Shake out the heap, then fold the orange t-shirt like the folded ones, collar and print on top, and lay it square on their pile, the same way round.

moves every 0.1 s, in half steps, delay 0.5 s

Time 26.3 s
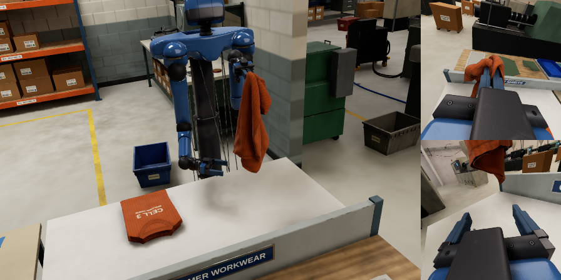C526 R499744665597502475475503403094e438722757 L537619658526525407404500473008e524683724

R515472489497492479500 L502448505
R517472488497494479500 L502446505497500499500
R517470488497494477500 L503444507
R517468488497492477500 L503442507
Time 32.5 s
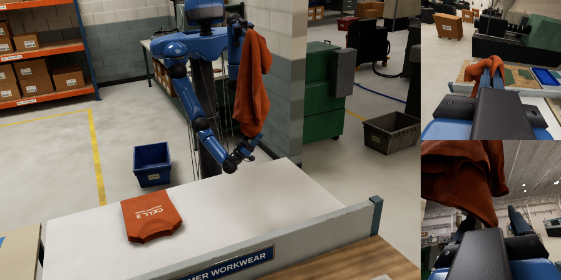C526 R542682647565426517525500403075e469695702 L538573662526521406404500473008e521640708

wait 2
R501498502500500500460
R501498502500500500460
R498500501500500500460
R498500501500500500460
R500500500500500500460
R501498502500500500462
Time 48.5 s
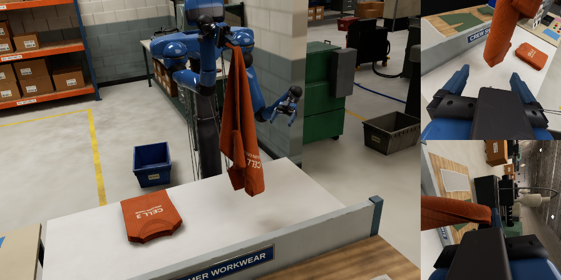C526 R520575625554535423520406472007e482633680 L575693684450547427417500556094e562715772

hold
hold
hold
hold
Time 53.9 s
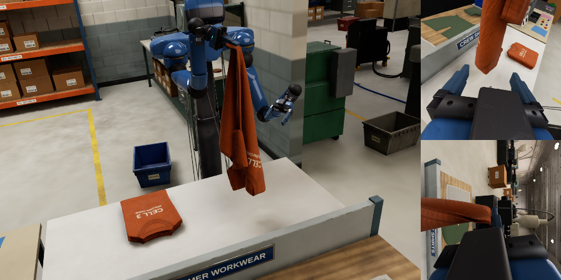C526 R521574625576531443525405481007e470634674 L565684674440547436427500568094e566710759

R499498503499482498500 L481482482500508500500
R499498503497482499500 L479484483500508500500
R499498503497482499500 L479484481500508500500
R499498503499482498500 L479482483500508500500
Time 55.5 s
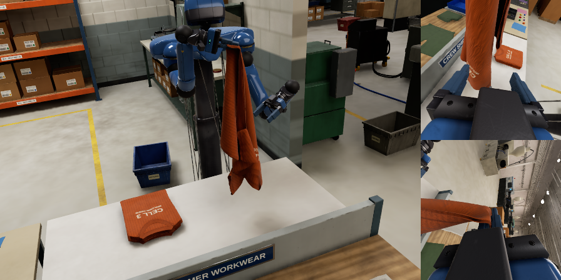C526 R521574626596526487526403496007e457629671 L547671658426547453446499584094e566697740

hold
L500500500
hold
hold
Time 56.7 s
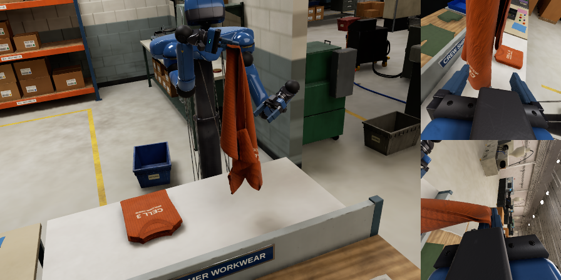C526 R522574626596526487526403496007e457629671 L548671658426547453446499584094e566697740

hold
hold
hold
hold
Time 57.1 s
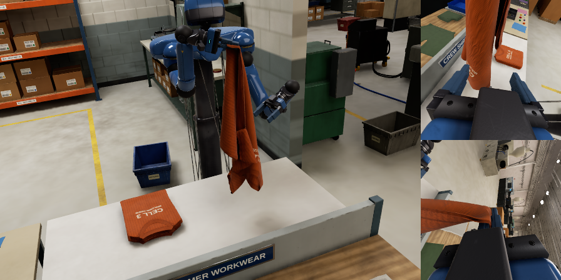C526 R522574626596526487526403496007e457629671 L548671658426547453446499584094e566697740

hold
hold
hold
hold
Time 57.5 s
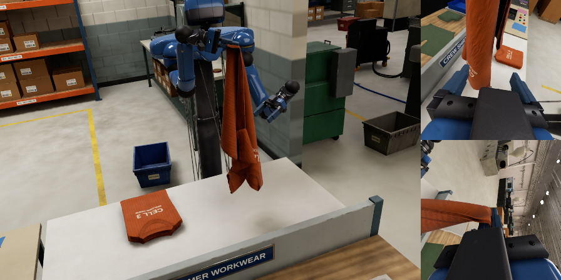C526 R522574626596526487526403496007e457629671 L548671658426547453446499584094e566697740

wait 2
L482498495499500498489
L461498486499500498477
L453496483
L454496485502498499466
L454496485
L456496484501500497479
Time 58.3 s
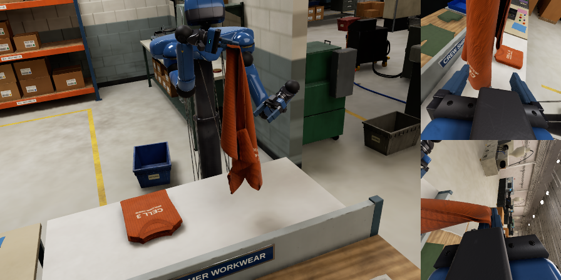C526 R522574626596526487526403496007e457629671 L547671658426547453446499584094e565697740

L456496484
L456498484499498498489
L456498484
L459496485502500499500
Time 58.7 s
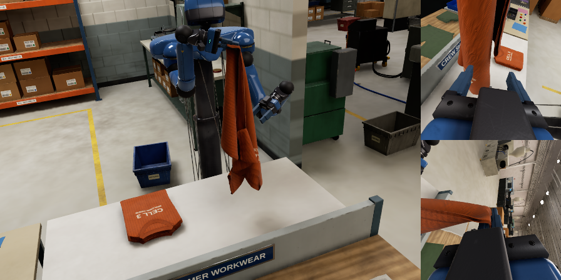C526 R521574626596526487526403496007e457629671 L537671654427548452445499584063e560697737

L474496492
hold
hold
hold
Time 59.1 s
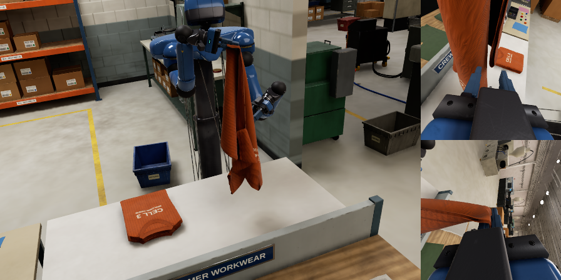C526 R522574626596526487526403496007e457629671 L528671651428549452445500583038e555696735

hold
hold
hold
hold
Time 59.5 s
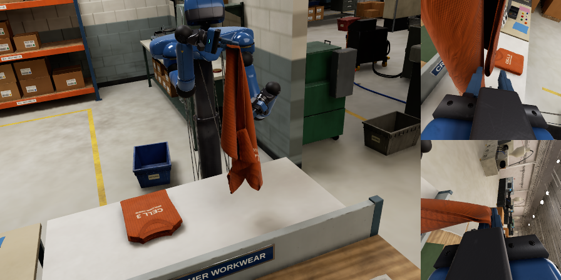C526 R521574626596526487526403496007e457629671 L523670649428550453445500584038e553695734

hold
hold
hold
hold
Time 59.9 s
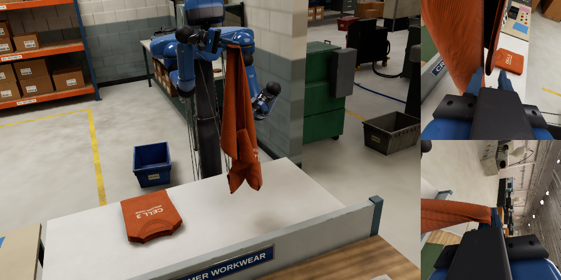C526 R522574626596526487526403496007e457629671 L523670649428550453445500584038e553695734

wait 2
L491504495
L483510490
L480514489
L481512491
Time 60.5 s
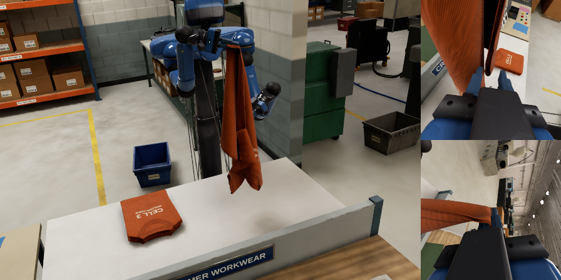C526 R522574626596526487526403496007e457629671 L523670649428550453445500584038e553695734

L481512491
L481512491
L480512489
L480510489
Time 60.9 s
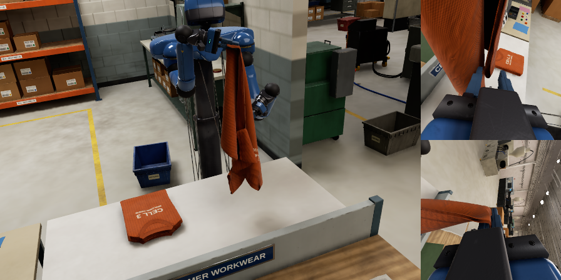C526 R522574626596526487526403496007e457629671 L520672647428550453445499584038e551696734

L481510491
L483510490
L489506494
hold
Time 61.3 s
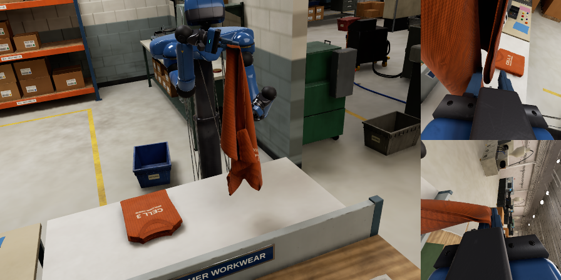C526 R522574626596526487526403496007e457629671 L516675645428550453445500584038e549696734

L501500502
hold
hold
hold
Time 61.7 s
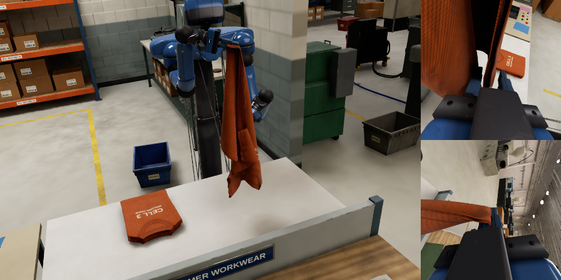C526 R521574626596526487526403496007e457629671 L512677643428550453445499584038e547696734

hold
hold
hold
hold
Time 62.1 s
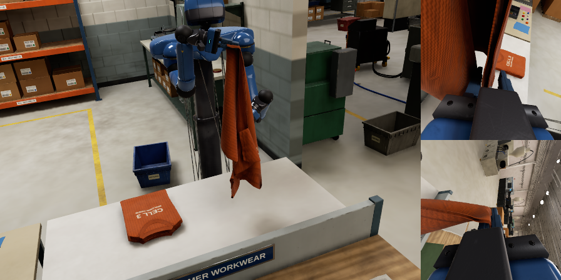C526 R522574626596526487526403496007e457629671 L513677643428550453445500584038e547696734

hold
hold
hold
hold
hold
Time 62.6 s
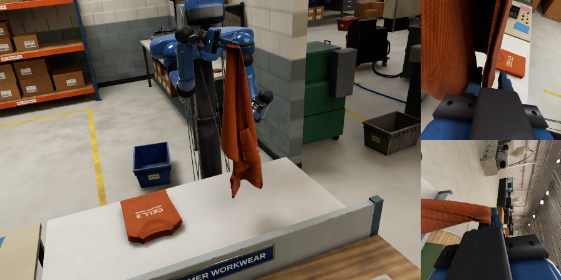C526 R522574626596526487526403496007e457629671 L513677643428550453445500584038e547696734

hold
hold
hold
hold
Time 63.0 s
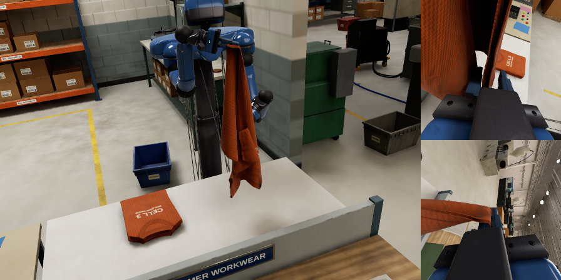C526 R522574626596526487526403496007e457629671 L513677643428550453445500584038e547696734

hold
hold
hold
hold
hold
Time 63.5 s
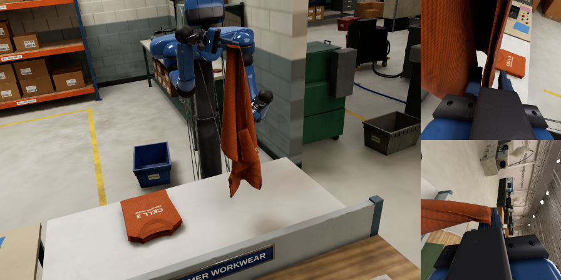C526 R522574626596526487526403496007e457629671 L513677643428550453445500584038e547696734

hold
hold
hold
L499498503500500500462
hold
L500500500
L500500500
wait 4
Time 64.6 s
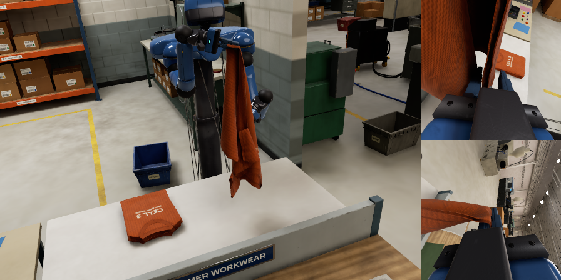C526 R522574626596526487526403496007e457629671 L513677643428550453445499584038e547696734

hold
hold
hold
hold
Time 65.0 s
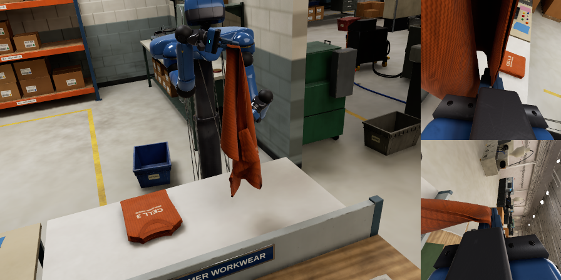C526 R522574626596526487526403496007e457629671 L513677643428550453445499584007e547696734

hold
hold
hold
hold
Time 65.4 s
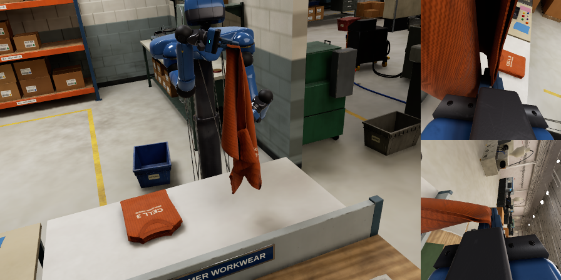C526 R522574626596526487526403496007e457629671 L513677643428550453445499584007e547696734

hold
hold
hold
hold
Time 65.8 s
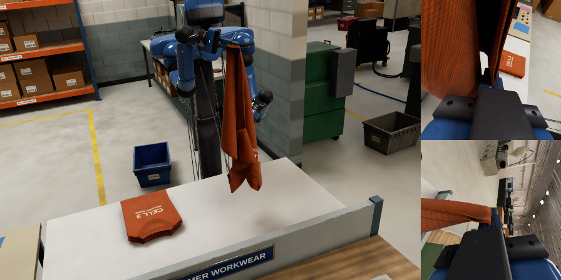C526 R522574626596526487526403496007e457629671 L513677643428550453445499584007e547696734

hold
hold
hold
hold
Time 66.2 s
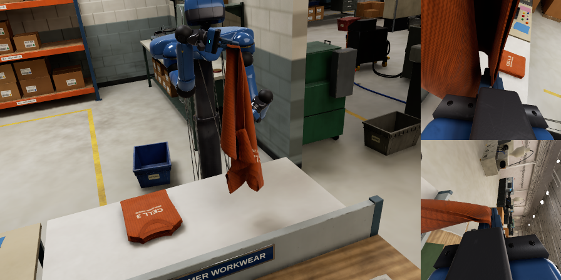C526 R522574626596526487526403496007e457629671 L513677643428550453445499584007e547696734

R495502498500506500500 L527492508494496496500
R493504494500514500500 L556484513488492492500
R493506494501516502500 L566482517488490492500
R495508493501516502500 L566480517488490492500
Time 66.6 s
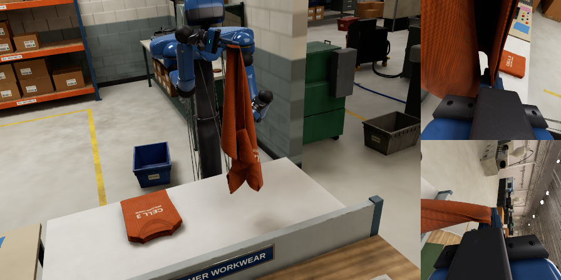C526 R522574626596526487526403496007e457629671 L513677643428550453445499584007e547696734

R492508492501516502500 L563478514488490492500
R490508491501518502500 L560476513488490492500
R490508491501518502500 L557476510488490492500
R490510491501516502500 L554476509488492492500
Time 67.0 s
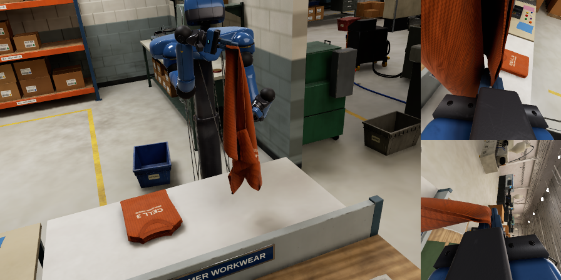C526 R520575625595526481526403494007e458632671 L520675644431550447442506581007e551698736

R490508493501516502500 L552474508488492492500
R490510493501516502500 L552470508487490490500
R490510493501516502500 L549470507489490485500
R489510494501516502500 L544470507493492479500
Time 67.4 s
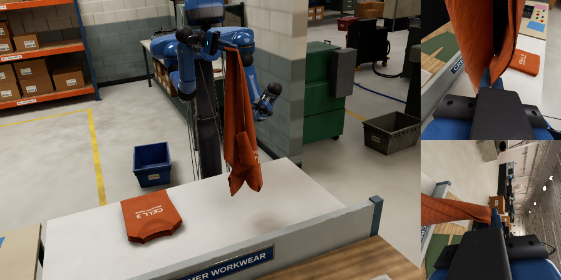C526 R519577623591528469526404490007e459635671 L534671647439548437436517575007e556699739

R486510493501516502500 L545468504494492476500
R486512493503516501500 L545468504494492476500
R488512492503516501500 L544466505496490476500
R489512494501518502500 L544464505495490474500
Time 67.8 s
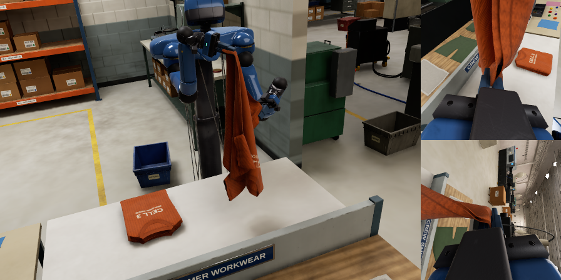C526 R517580621586529458526404486007e460638671 L546665649447546429433528569007e560698739

R489510494501518502500 L545460504493492475500
R489512494501516502500 L545460504494492476500
R489512494501516502500 L544458505494492476500
R486514493501516502500 L543456503494492476500
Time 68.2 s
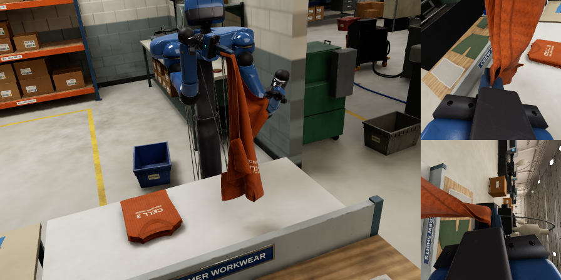C526 R514582619580531448525405481007e461641672 L556658650460551424435543563007e564693735

R486512493501516502500 L542452501494490476500
R486514493503518501500 L539452500495490474500
R486514493503518501500 L538450501495492474500
R487514495501516502500 L538448501494492476500
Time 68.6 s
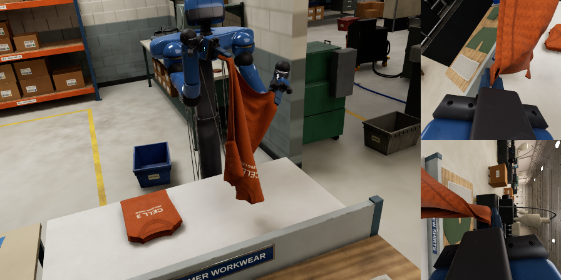C526 R511585618572532439524405478007e464644673 L566650651475554420441557557007e567688731

R487514495501516502500 L538446501494492476500
R487516495501518502500 L537444499493492475500
R485516496501516502500 L534442498494490476500
R484514494503516501500 L531440497494490476500
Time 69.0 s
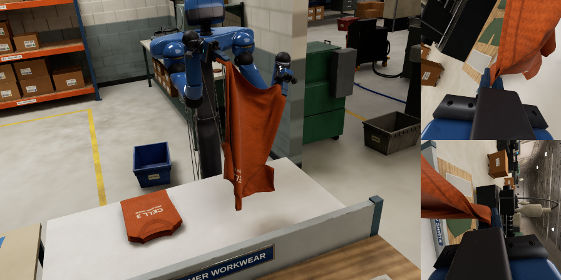C526 R508589616563534430522406474007e466647674 L575639651490554417449569551007e569680727

R484516494503518501500 L531438497493492475500
R484518494501518502500 L529436496493492475500
R485518496501516502500 L527434497494492476500
R485516496501516502500 L526432495494492476500
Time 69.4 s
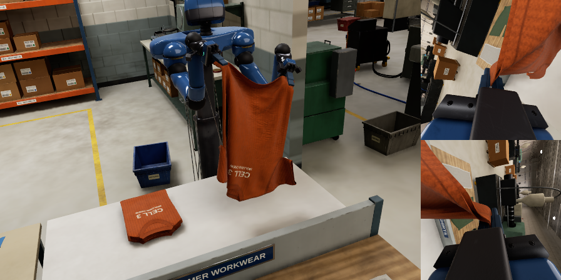C526 R506592614553535423519406471007e469650676 L584627650505551414460580545007e571672723

R485516496501516502500 L524432494494492476500
R485516496502516499500 L520436496494492476500
R488510499502510499500 L512458497495494485500
R496502500
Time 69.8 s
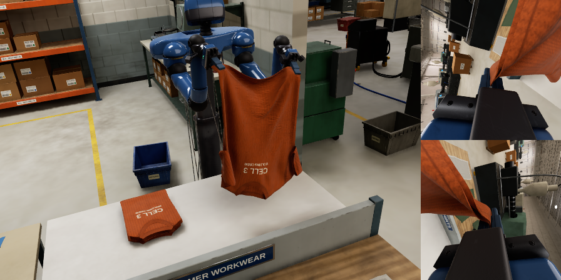C526 R502596613543537417517407467007e471653677 L591614649520545413473588540007e571663718

hold
hold
hold
hold
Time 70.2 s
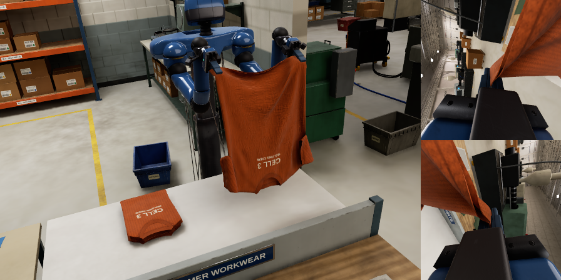C526 R499600612533538413513407465007e473655679 L596600648532538413486593535007e570655715

hold
hold
hold
hold
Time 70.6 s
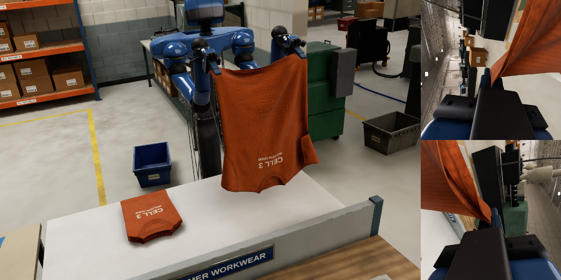C526 R499600611532538413513407464007e473655679 L596599648533537413487593535007e570656715

L501498502
hold
hold
hold
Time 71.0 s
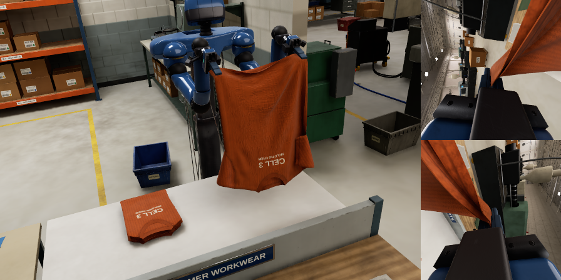C526 R499600611532538413513407464007e473655679 L596599648533537413487593535007e570656715

hold
hold
hold
hold
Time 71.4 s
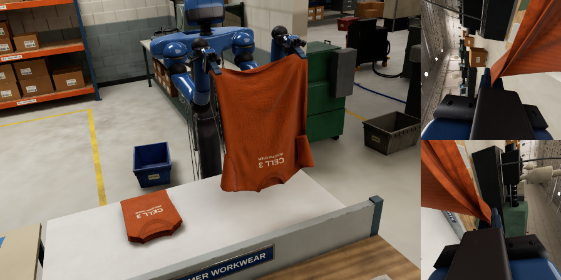C526 R499600611532538413513407464007e473655679 L596599648533537413487593535007e570655715

hold
hold
hold
hold
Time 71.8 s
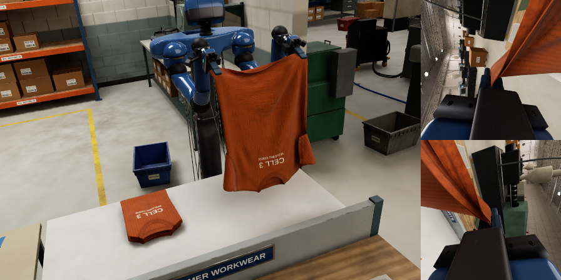C526 R499600611532538413513407464007e473655679 L596599648533537413487593535007e570655715

hold
hold
hold
hold
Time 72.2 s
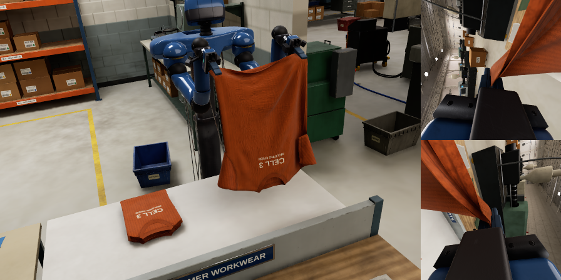C526 R499600611532538413513407464007e473655679 L596599648533537413487593535007e570655715

hold
hold
hold
hold
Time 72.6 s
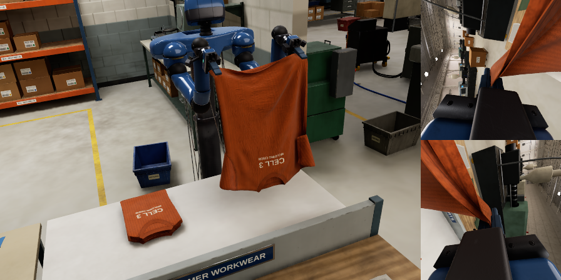C526 R499600611532538413513407464007e473655679 L596599648533537413487593535007e570655715

hold
hold
hold
hold
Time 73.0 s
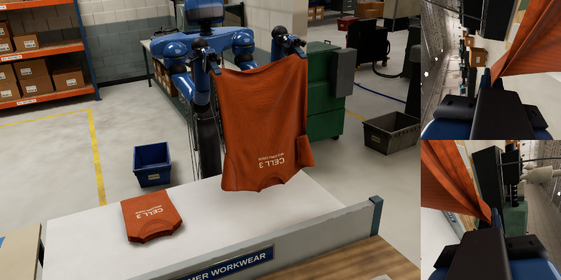C526 R499600611532538413513407464007e473655679 L596599648533537413487593535007e570655715

hold
hold
hold
hold
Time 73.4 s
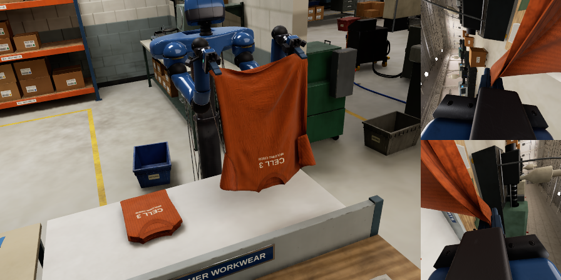C526 R499600611532538413513407464007e473655679 L596599648533537413487593535007e570655715

hold
hold
hold
hold
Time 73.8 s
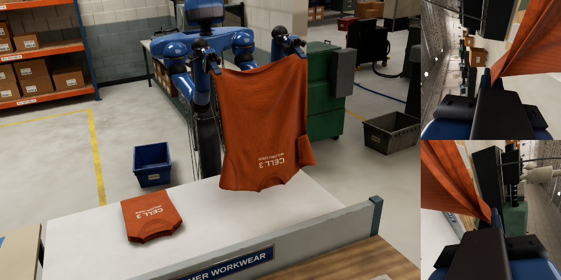C526 R499600611532538413513407464007e473655679 L596599648533537413487593535007e570655715

hold
hold
B500503499
B498511498
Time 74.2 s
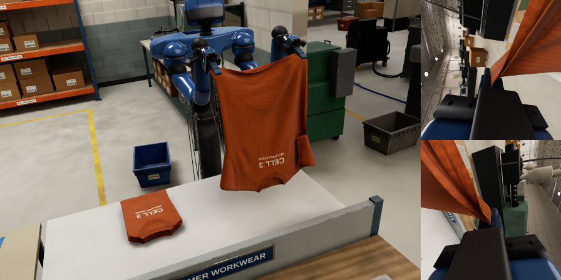C526 R499600611532538413513407464007e473655679 L596599648533537413487593535007e570655715

B496522495
B494533493
B493541491
B492547490
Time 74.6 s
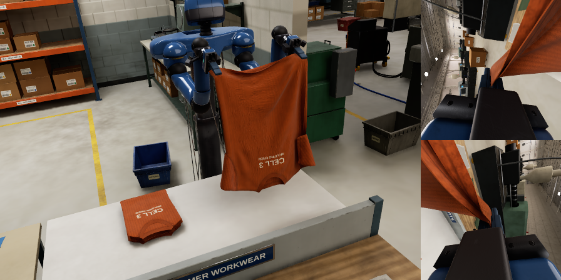C526 R499600611532538413513407464007e473655679 L596599648533537413487593535007e571655715

B492549489
B492548489
B493543490
B494537491
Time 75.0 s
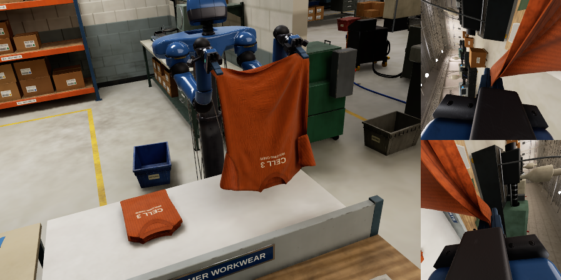C526 R503600616531538413512408464007e482655686 L601599650531537413488593535007e580655720

B496528493
B497518495
hold
B500501500
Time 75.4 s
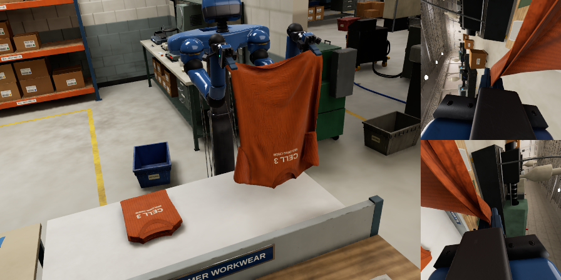C526 R520599628528538412512407464007e497655697 L618599659528537411488593535007e597655728

hold
B499502499
B499504499
B499505499
